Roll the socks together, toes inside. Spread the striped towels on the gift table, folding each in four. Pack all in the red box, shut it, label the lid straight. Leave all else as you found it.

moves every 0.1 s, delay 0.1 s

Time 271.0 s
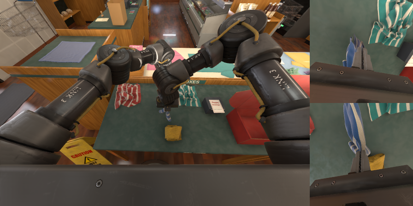C555 R518635332510595530600491496002e558535325 L519636369518598506598482495002e465554322 E500554

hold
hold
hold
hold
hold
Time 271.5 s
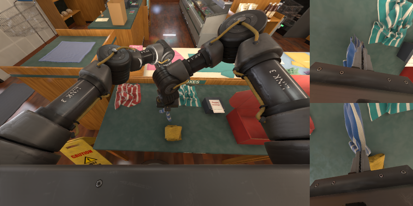C555 R518635332510595530600491496002e558535325 L519636369518598506598482495002e466554322 E500554

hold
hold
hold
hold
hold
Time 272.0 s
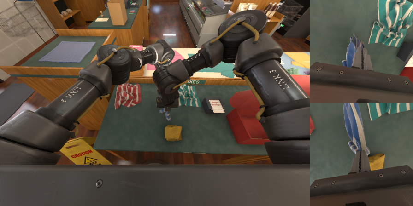C555 R518635332510595530600491496002e558535325 L519636369518598506598482495002e466554322 E500554

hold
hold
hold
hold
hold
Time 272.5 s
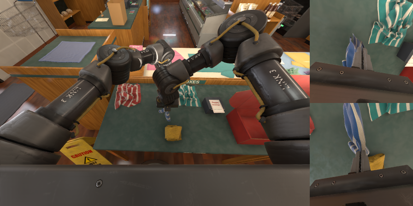C555 R518635332510595530600491496002e558535325 L519636369518598506598482495002e466554322 E500554

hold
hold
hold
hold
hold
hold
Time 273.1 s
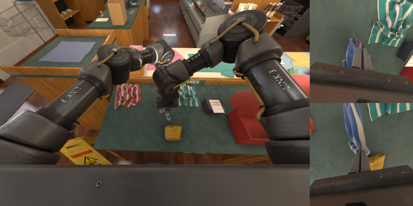C555 R518635332510595530600491496002e558535325 L519636369518598506598482495002e466554322 E500554

R499498499 L499497499
R497485493e491478495 L497485493
R494473483e484462490 L495473483
R492469463 L493469463
R491473445e466462483 L492473445
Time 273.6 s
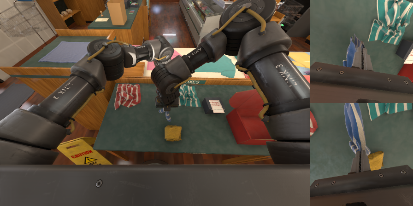C556 R516629328509595530600492496002e555528323 L518630365518598506598482496002e460550323 E500554

R492477436e455463478 L492476436
R496488462e470477485 L495487461
R500506511e504505503 L499506510e506489498
R504522554e531523516 L503523554e530495495
R507527563e534532518 L506526564
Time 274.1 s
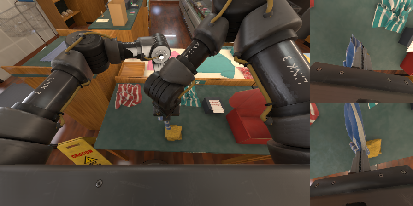C555 R514624316510595531599490496002e544517320 L517624353518598506598482495002e448546328 E500554

R506524548e524529513 L505524548
R501518526 L501517526
R497512510 L498512510
R497508503 L498508503
hold
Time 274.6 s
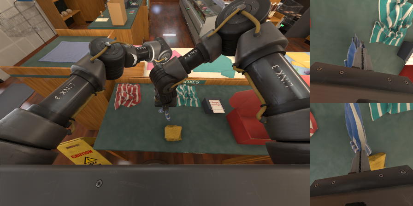C555 R515633332510595530599491496002e553528324 L517633369518598506598482495002e461550324 E500554

hold
hold
hold
hold
hold
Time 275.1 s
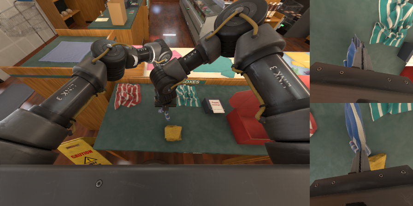C556 R515634332510595530600491496002e552529323 L517635369518598506598482495002e462551322 E500554

hold
R499499500 L500500500
R499499499
hold
hold
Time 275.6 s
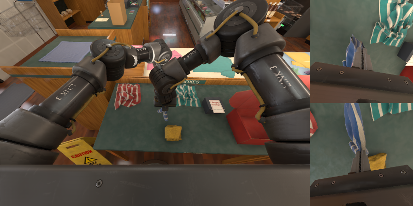C555 R515634332510595530600491496002e552529324 L517634369518598506598482495002e461551323 E500554

hold
hold
hold
hold
hold
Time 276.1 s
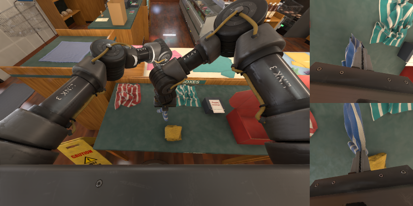C555 R515634332510595530600491496002e552529324 L517634369518598506598482495002e461551323 E500554

hold
hold
hold
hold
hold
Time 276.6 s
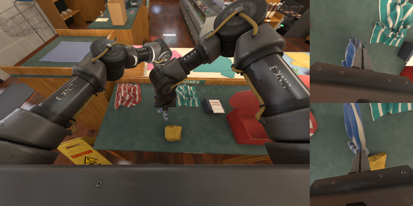C555 R515634332510595530600491496002e552529324 L517634369518598506598482495002e461551323 E500554

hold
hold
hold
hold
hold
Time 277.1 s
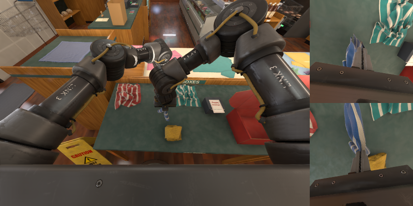C555 R515634332510595530600491496002e552529324 L517634369518598506598482495002e461551323 E500554

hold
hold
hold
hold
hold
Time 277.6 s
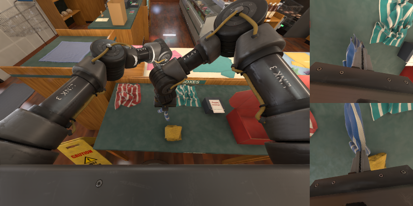C555 R515634332510595530600491496002e552529324 L517634369518598506598482495002e461551323 E500554

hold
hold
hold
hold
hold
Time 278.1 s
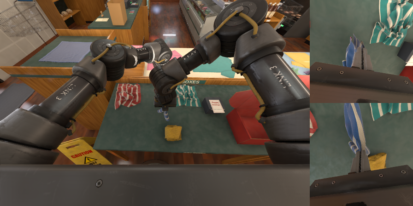C555 R515634332510595530600491496002e552529324 L517634369518598506598482495002e461551323 E500554

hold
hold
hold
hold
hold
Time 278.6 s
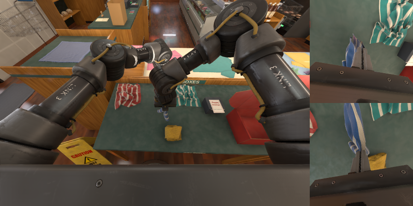C555 R515634332510595530600491496002e552529324 L517634369518598506598482495002e461551323 E500554

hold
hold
R490500496500500501500 L490500496500500501500
R478500493500500502500 L478501492500500503500
R464501488500500503500 L463501489500500505500
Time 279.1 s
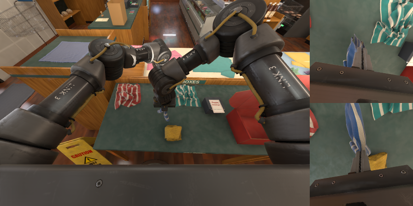C555 R513634332509595530600492495002e551529324 L516635369518598506598483495002e460550323 E500554

R456501486500500504500 L453501486500500505500
R452501484501500505500 L449501485500500506500
R451501483501500506500 L449501484500500506500
R452502483500500506500e465505490 L451501484500500507500
R455502484500500505500 L453501484500500506500
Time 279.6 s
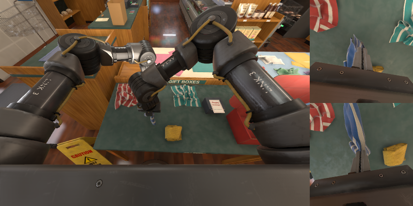C555 R493635325503595531600499495002e537533321 L494635362509599507600492495002e439548327 E500554

R463501487500499504500 L461501487500500505500e473487498
R473500490500499503500 L471500491500500504500e484484498
R486499496500500502500 L486499495
R496499499 L497499499
hold
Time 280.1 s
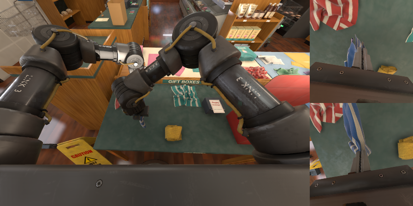C555 R477635319497595531600505495002e525534317 L477635357501600507600499496002e427543326 E500554

hold
hold
hold
hold
R501500500
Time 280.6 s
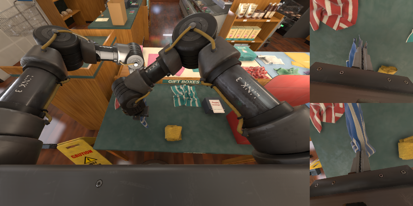C555 R477635319497595531600505495002e525534317 L477636357501600507600499496002e427543326 E500554

L501500501
L500500501
R500500500
hold
hold
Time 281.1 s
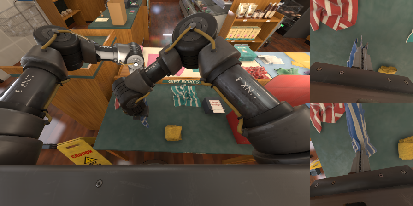C555 R477635319497595531600505496002e525534317 L477636357501600507600499496002e427543326 E500554

hold
R506507499500500502500 L506507500
R513515499500500503500 L513515499
R522525499500500505500e525526514 L522525499
R529531500500500506500e534536517 L529531499
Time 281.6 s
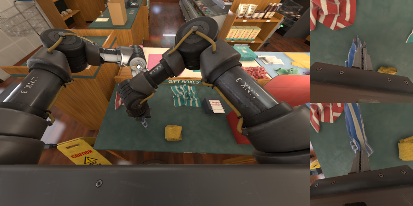C555 R480639319494595531600507495002e528537319 L481639357501600507600499496002e429545327 E500554

R534536498500500506500e540541517 L533535499
R537537498500500505500e541536514 L536537498
R536537497500500504500 L536537498
R536538497501500503500 L536538497
R535539498 L535539498
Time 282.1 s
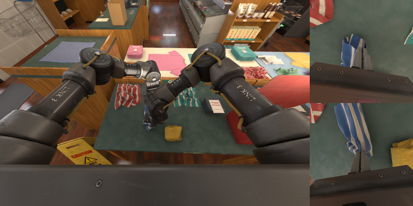C555 R494656319487594531599515495002e545554325 L495656356501600507600499496002e447558326 E500554

R534538498500500501500e542539500 L534538498
R526532499e539538497 L526532499
R517525499 L517524499
R507513500 L507513500
L501505499
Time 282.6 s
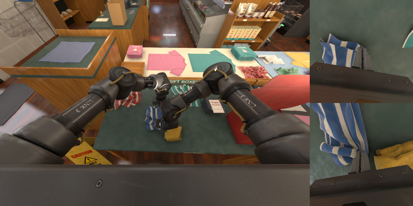C555 R509673318485594531598517495002e562571325 L509673355501600507600499496002e465572319 E500554

hold
hold
hold
hold
hold
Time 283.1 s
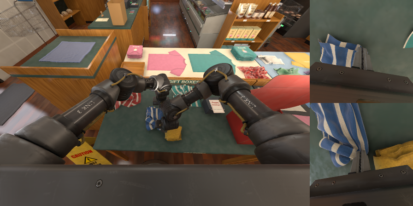C555 R509673318485594531598517495002e564573325 L510673355501600507600499496002e466573319 E500554

L500501500
hold
L500501500
hold
hold
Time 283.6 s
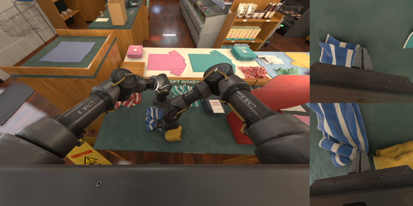C555 R509673318485594531598517495002e564573325 L510674355501600507600499496002e467574318 E500554

hold
R500500499500500500528 L500500500500500500528
hold
hold
R500500500
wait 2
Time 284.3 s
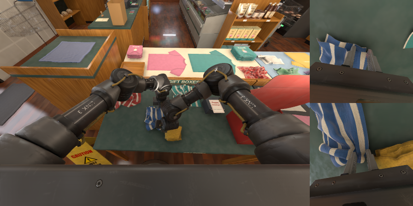C555 R509673318485594531598517495030e564573325 L510674355501600507600499496030e467574318 E500554

hold
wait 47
R500485497500500499500 L499481500
R499472494500500497500 L497464500
R497467494499500497500 L491454501500498500500
R495474496498500497500 L482461498499496500500
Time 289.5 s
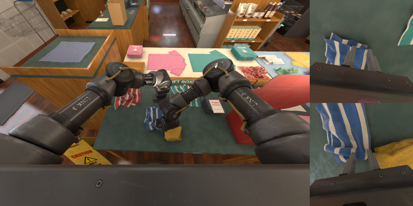C556 R509668317486594531599516496030e561568325 L509667355501600507600499496030e463569320 E500554

R492481499496499497500 L469467499499494500500
R490486501496499497500 L458473499500494500500
R488490503495500498500 L448478499500493500500
R487492503496500498500 L444482497499493500500e444482506
R488493503496499498500 L446487497499493500500
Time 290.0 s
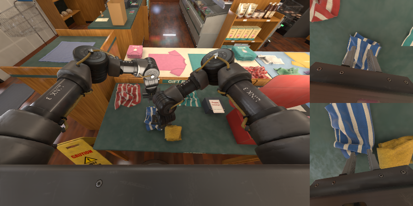C555 R505659316490596526599511495030e556560326 L493651355501600508600499505030e443557326 E500554

R490494502496499498500 L452490496499493500500
R492496502 L459494496499493501500
R493497502498500500500 L464495496500493501500
R494497502498500500500 L468496496500494500500
R495496502498500500500 L469497495500493500500
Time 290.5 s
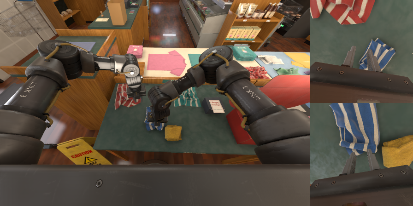C555 R500656318492598520600509496030e553557326 L469646353499600507598499518030e421552326 E500554

R495496503498500499500 L469497495500493500500
R495497502498500499500 L470497494500493500500
R495498503498500500500 L472497494499493500500
R496498502498500500500 L474499494499493500500
R497498503 L477499494500494500500
